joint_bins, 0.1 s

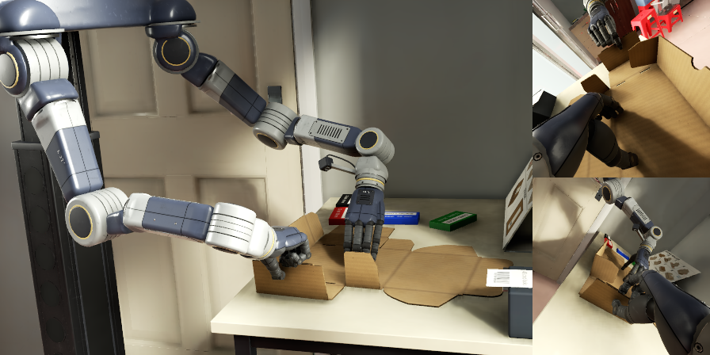R joints 7 32 -3 57 62 -95 -95, 498 -69 50, -1 40 -92, -3 92 40, 0, tips 24 49 120, 23 61 117, 6 44 75, -10 40 66, -22 39 60. L joints 39 50 -70 56 84 -71 -71, 528 167 16, -8 -3 -100, -25 97 -1, 76, tips 14 2 124, 21 -89 126, 3 -87 123, -12 -93 122, -27 -92 108. Torso joints 588. Base. Camera 1125 -1115 498, -52 83 -21, 85 51 -7

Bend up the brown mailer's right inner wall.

128 128 128 128 128 128 128 0 131 128 128 128 128 128 128 128 128 128 128 128 128 128 128 128 128 128 128 128 128 128 194 128 128 128 128 128 128 128 128 128 128 128 128 128 128 128 128 128 128 128
